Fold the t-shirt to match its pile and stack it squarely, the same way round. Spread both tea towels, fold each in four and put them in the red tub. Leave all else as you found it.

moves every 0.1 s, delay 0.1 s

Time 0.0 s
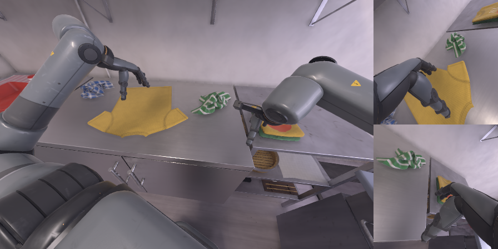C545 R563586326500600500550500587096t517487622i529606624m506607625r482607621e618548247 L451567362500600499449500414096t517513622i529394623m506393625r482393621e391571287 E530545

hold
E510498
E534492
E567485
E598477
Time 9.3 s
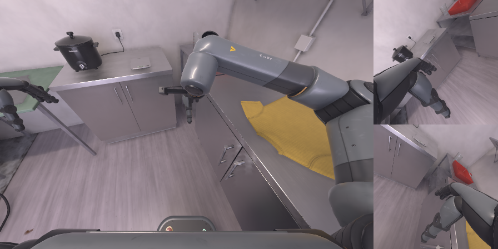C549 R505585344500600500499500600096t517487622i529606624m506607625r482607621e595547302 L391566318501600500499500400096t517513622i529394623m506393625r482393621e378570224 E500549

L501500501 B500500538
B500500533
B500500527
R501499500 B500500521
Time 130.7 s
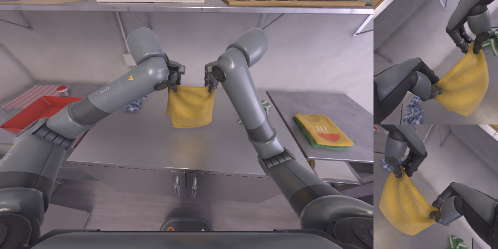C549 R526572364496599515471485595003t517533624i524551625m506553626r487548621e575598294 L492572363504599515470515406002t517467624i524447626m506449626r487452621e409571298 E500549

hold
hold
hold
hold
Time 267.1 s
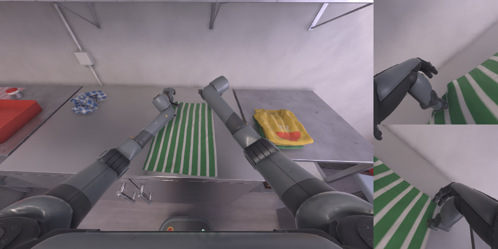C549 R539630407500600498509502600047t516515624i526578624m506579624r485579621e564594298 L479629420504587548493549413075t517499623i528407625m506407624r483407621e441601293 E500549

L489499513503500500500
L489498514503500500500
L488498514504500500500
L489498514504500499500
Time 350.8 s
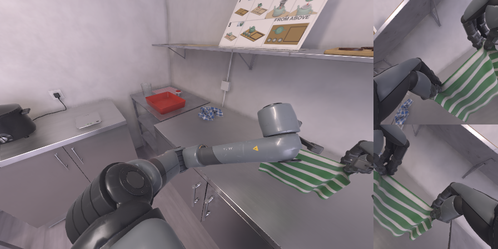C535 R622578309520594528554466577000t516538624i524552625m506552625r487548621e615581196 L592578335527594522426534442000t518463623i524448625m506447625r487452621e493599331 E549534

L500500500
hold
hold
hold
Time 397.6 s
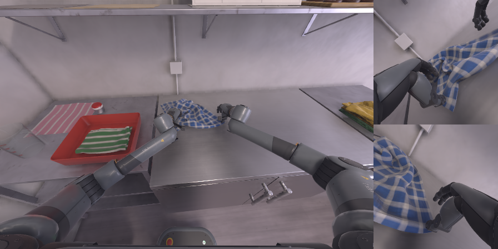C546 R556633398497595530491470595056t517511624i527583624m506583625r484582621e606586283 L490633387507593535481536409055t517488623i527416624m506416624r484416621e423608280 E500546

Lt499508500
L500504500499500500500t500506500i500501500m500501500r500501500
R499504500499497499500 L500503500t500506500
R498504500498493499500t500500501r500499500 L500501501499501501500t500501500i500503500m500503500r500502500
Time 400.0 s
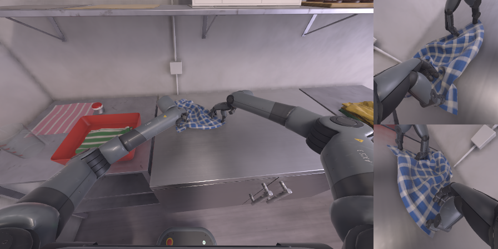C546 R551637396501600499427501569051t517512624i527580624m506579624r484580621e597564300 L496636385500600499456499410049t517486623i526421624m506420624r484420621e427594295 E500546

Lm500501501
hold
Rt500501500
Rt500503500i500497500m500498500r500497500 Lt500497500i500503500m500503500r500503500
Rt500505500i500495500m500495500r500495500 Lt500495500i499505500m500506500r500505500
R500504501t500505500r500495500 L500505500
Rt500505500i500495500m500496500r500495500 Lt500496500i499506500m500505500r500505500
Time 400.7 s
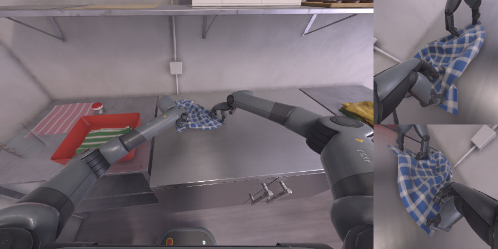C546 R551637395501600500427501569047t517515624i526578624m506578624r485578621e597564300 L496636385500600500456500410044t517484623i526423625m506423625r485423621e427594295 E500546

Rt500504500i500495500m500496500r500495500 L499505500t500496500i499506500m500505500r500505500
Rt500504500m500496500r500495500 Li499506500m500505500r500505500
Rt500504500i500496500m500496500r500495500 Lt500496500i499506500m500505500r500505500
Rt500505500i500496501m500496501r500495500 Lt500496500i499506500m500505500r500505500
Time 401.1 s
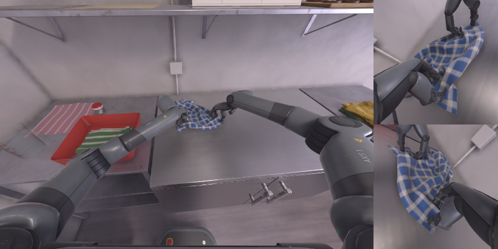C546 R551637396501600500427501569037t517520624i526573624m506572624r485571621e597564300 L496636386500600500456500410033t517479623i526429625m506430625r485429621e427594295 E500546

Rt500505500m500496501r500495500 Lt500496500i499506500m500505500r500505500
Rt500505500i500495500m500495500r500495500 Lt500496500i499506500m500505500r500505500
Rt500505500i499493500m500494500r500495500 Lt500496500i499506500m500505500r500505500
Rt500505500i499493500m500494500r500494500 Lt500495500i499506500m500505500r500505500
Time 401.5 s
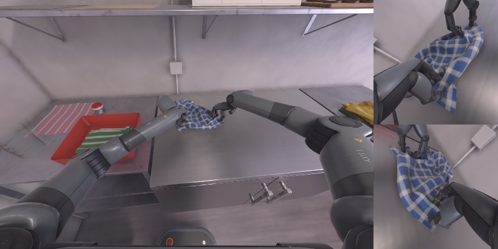C546 R551637396501600500427501569028t517524624i526570625m506568625r486566621e597564300 L496636386500600500456500410024t517476624i525435625m506435625r486434621e427594295 E500546

Rt500505500i499494500m500495500r500494500 Lt500495500i499506500m500505500r500505500
Rt500505500i499494500m500494500r501494500 Lt500495500i499505500m500505500r500505500
Rt500505500i499494500m500495500r501494500 Lt500495500i499505500m500505500r500505500
Rt500506500i499494500m500495500r501494500 Lt500495500i499505500m500505500r500505500
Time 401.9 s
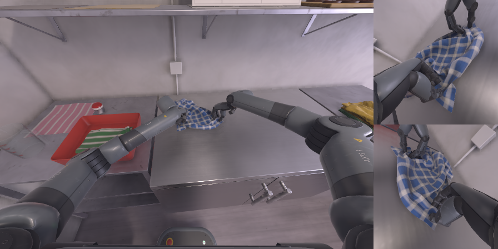C546 R551637396501600500427501569014t517530624i525561625m506561625r486558621e597564300 L496636386500600499456499410010t517470624i524444625m506442625r486441621e427594295 E500546

Rt500507500i499494500m500494500r501494500 Lt500495500i500505500m500505500r500505500
Rt500507500i499494500m500494500r501494500 Lt500494500i500506499m500506500r500505500
Rt500507499i499493499m500494499r500495499 Lt500493500m500506500r500505500
Rt500508499i499493498m500494499 Lt500496499i500502499m500502499r500505500
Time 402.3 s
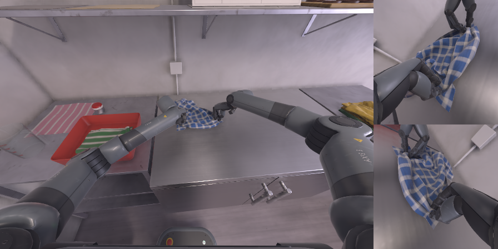C546 R551637396501600499427501569002t517536624i524554625m506554625r487551622e597564300 L496636386500600499456499410002t517466624i524449625m506447625r487447621e427594296 E500546

Rt501509497m500497499 Lt501483494i499510496m500506497
Rt503523492i499487495m500494497r500499500 Lt503470487i499517492m500510495
Rt505535484i498479491m500490494 Lt505461481i498521489m500512493
Rt506539480i498477489m500488493 Lm500511494r500501500
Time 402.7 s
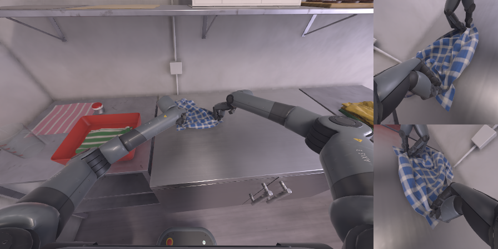C546 R551637396501600499427502569000t516537625i524553625m506552625r487548621e597564300 L496636386499600499456499410000t517465624i524452624m506450625r487452621e427594296 E500546

Rm500488494
hold
Rt508537481
hold
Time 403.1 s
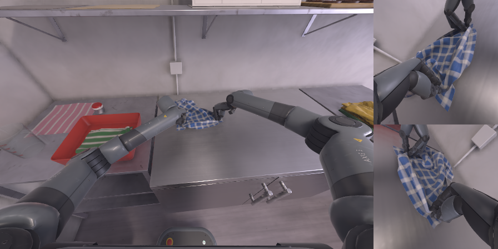C546 R551637396501600499427501569000t513538624i524549625m506552624r487547621e597564300 L496636385499600499456499410000t517464624i524451625m506449625r487453621e427594296 E500546

R500504501
hold
R499504501
hold
hold
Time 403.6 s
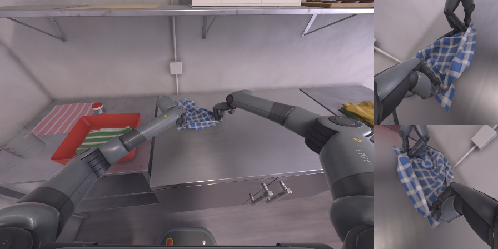C546 R551637396501600499427501569000t513538624i524549624m506551624r487547621e597564301 L496636385499600499456499410000t517464624i524451625m506449625r487453621e427594296 E500546

hold
R499504501
R499504502
hold
hold
R499504501
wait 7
R499501501 L499502501
R499499501 L499499501
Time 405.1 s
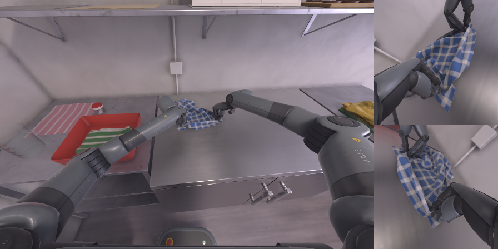C546 R550637396502600499427502569000t513538624i524549624m506551624r487547621e596564301 L496636385499600499456499410000t517464624i524451625m506449625r487453621e427594296 E500546

R499496501 L499496501
R500492500 L499492500
R500488499501502501500 L500489499501498500500
R500487498502504502500 L500488499502497499500
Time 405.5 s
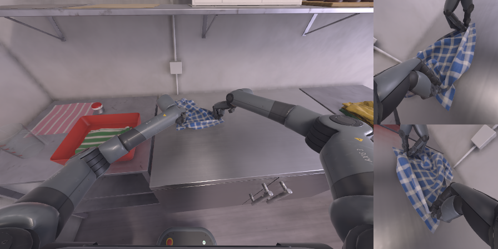C546 R550635396502600499427502569000t513538624i524549624m506551624r487547621e597563300 L496635385499600498456498410000t517463624i524451625m506450625r487453621e426594295 E500546

R501487497502505502500 L500487498503497498500
R502486496502506502500 L499486498503497499500
R502484496503506502500 L499484497503497499500
R502482495503506503500e513488492 L499482496503497499500
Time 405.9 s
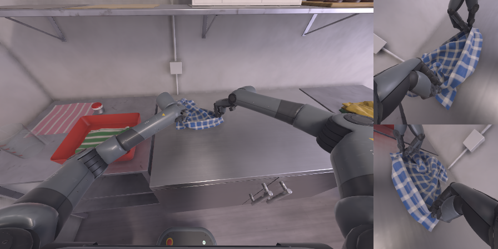C546 R550630395499600501432498573000t513538624i524549624m506551624r487548621e601560297 L496630385501600502460502408000t517463624i524451625m506450625r487453621e425594294 E500546

R502480494502505503500e513485489 L499481496503497499500
R503480494502505502500 L499482496503497499500t505464482
R502488496 L499489497502498499500
hold
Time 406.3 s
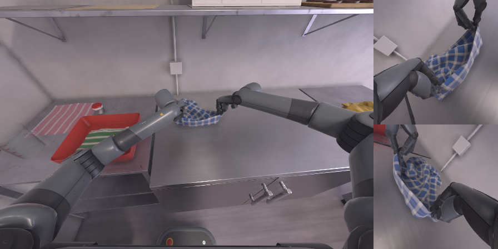C546 R551621393496600506439493579000t513538624i524549624m506551624r487548621e607555293 L495621383502600507465507407000t517463624i524451625m506450625r487453621e423594294 E500546

L500500501
L500500501
hold
hold
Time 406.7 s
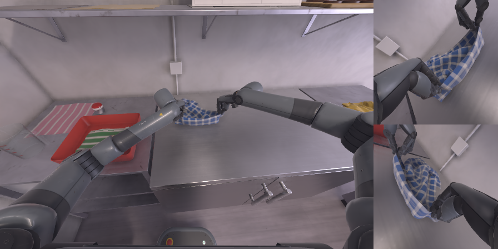C546 R552620392495600506439492579000t513538624i524549624m506551624r487548621e608554292 L495621383503600507466508406000t517463624i524451625m506450625r487453621e422594293 E500546

L500499499
L500499499
hold
hold
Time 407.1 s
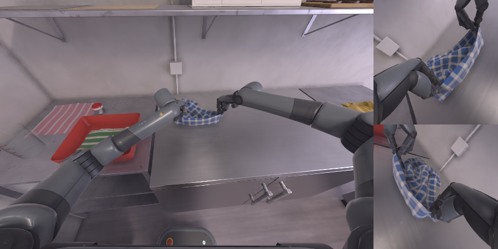C546 R552620392495600506439492579000t513538624i524549624m506551624r487548621e608554292 L495620383503600508465508406000t517463624i524451625m506450625r487453621e422594293 E500546

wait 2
R500498499501501500500 L500499499
R500493496502502501500 L499493499501500499500
R501487491502503502500 L499486499503501499500
R502482488503504502500 L498482497504502499500
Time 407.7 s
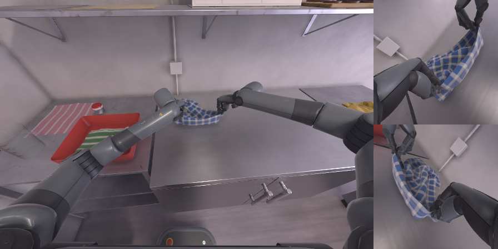C546 R552619392495600507441491580000t513538624i524549624m506551624r487548621e609554291 L495619382503600508465509407000t516463624i524451625m506450625r487453621e422594293 E500546

R501479486504505502500 L498480496504503498500
R501477485504505502500 L498478495504503498500e489495500
R501475484504506503500 L497475494504503498500
R501473482504506503500 L497472492504503498500
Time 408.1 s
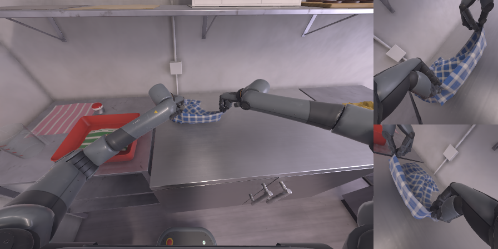C546 R552610386493599513447485583000t513538624i524549624m506552624r487548621e615550284 L494610381506599514462515409000t516463624i524451625m506450625r487453621e418592293 E500546

R502471481505507503500 L497470490505503498500
R502470479506507503500 L497469488506502497500
R501468478506506504500 L497468487507501497500
R500467477507504504500 L496466484508499497500
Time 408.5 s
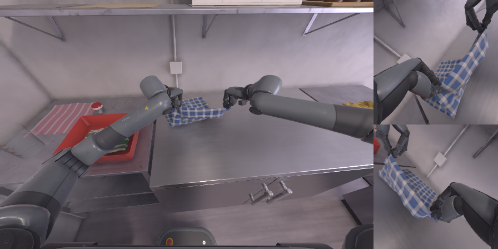C546 R553597378490597522457476587000t513538624i524549624m506551624r487548621e621546274 L493597377510597522459524412000t516463624i524451625m506450625r487453621e413590291 E500546

R499466477509504504500 L496465480509497496500
R499465476509504504500 L496464475509496496500
R499465476509504504500 L497465473509496496500
R499467476509503504500 L497467474509496496500
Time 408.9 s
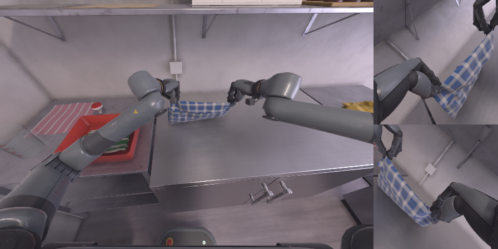C546 R553582368486593535464463586000t513538624i524549624m506551624r487548621e626540261 L491581369514593535464537414000t516463624i524451625m506450625r487453621e409590288 E500546

R498470477508503504500 L496471476508496497500
R499473479507503503500 L497475478507497498500
R499476480506502502500 L498478479506498498500e494497497
R499478482505502502500 L498480481505498498500
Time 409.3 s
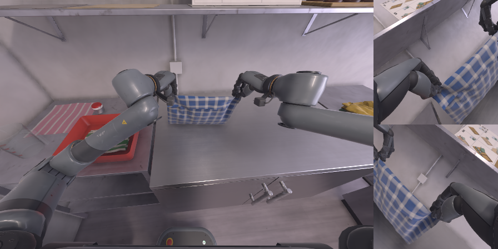C546 R552568359484587547471450582000t513538624i524549624m506551624r487548621e627533249 L490568359517587547471550418000t516463624i524451625m506450625r487453621e406591285 E500546

R500480483505502502500 L498482482505499498500
R501484486504502502500 L498487486504499499500
R500488490503501501500e492482483 L499491490503499499500
R500490492502500501500e488478485 L499492492502499499500
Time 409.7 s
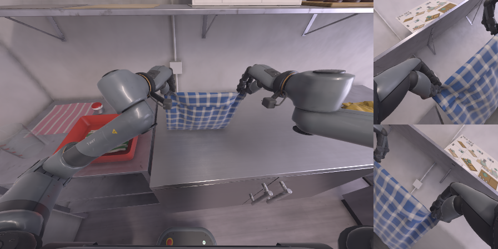C546 R552559351483582554475443578000t513538624i524549624m506551624r487548621e626527239 L489561351518583554474556422000t516463624i524451625m506450625r487453621e405590284 E500546

R498492491502500501500e486475484 L499493492502499500500
R498489490503501501500e485476483 L499492490503499500500
R499493492e488483488 L499494492
Re495493495 L499498496501500499500
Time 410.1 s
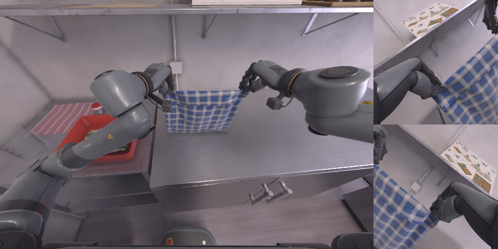C546 R551555347483580557476440576000t513538624i524549624m506551624r487548621e620516231 L488557347517580557476560423000t516463624i524451625m506450625r487453621e405590284 E500546

hold
hold
hold
hold
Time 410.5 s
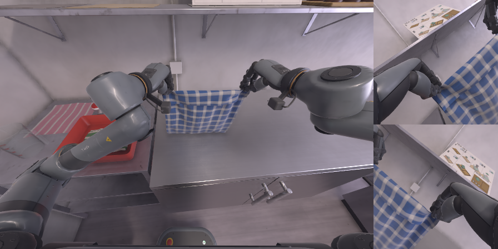C546 R551554347482580557476440576000t513538624i524549624m506551624r487548621e619514230 L488557347518580558477561424000t516463624i524451625m506450625r487453621e404590284 E500546

R500499499501500500500 L500499499
R500499499
R500499500
hold
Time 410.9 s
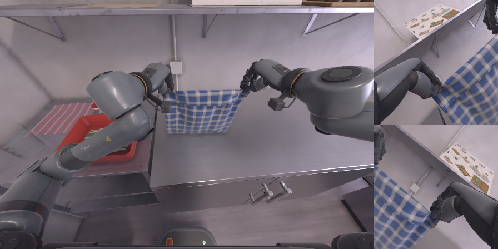C546 R551554347482579558476439576000t513538624i524549624m506551624r487548621e619515230 L488556347518580558477560424000t516463624i524451625m506450625r487453621e404590284 E500546

hold
hold
hold
L500500500
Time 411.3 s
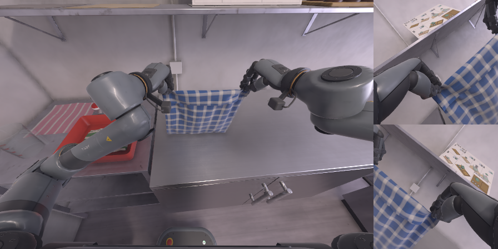C546 R551554347482579558476439576000t513538624i524549624m506551624r487548621e619515230 L488556347518580558477560424000t516463624i524451625m506450625r487453621e404590284 E500546

hold
hold
hold
B494500500
B484500500
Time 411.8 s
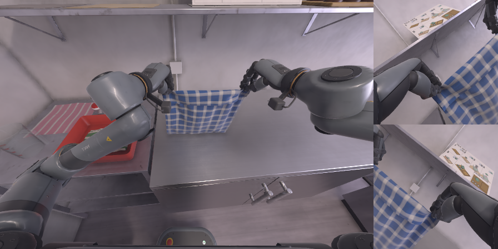C546 R551554347482580558476439576000t513538624i524549624m506551624r487548621e619515230 L488557347518580558477560424000t516463624i524451625m506450625r487453621e404590284 E500546

B472500501
B462500501
B452500500
B445500500
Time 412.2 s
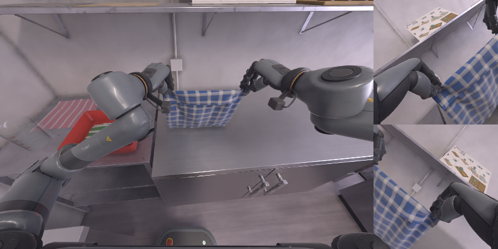C546 R551554347482580558476440576000t513538624i524549624m506551624r487548621e619515232 L488557347518580557477560424000t516463624i524451625m506450625r487453621e404590286 E500546

B439500500
B436500500
B435500500
B435500501
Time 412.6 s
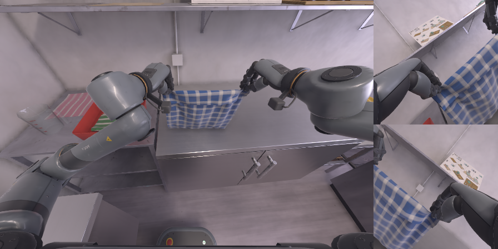C546 R551554347482580558476439576000t513538624i524549624m506551624r487548621e619515234 L488557347518580558477560424000t516463624i524451625m506450625r487453621e404590287 E500546

B438500501
B444500500
B451500500
B459500500
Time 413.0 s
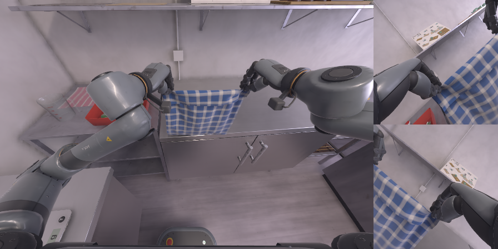C546 R551554347482579558476439576000t513538624i524549624m506551624r487548621e619515231 L488556347518579558477561424000t516463624i524451625m506450625r487453621e404590285 E500546

B468500500
B479500500
B490500500
hold
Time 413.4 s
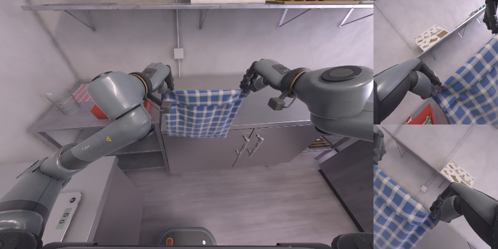C546 R551554347482579558476439576000t513538624i524549624m506551624r487548621e619515232 L488556347518579558477561424000t516463624i524451625m506450625r487453621e404590286 E500546

hold
hold
hold
hold
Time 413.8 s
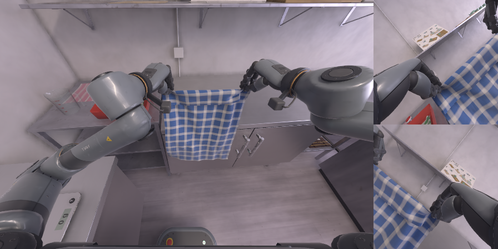C546 R551554347482580558476439576000t513538624i524549624m506551624r487548621e619515229 L488557347518580558477560424000t516463624i524451625m506450625r487453621e404590283 E500546

hold
hold
hold
hold
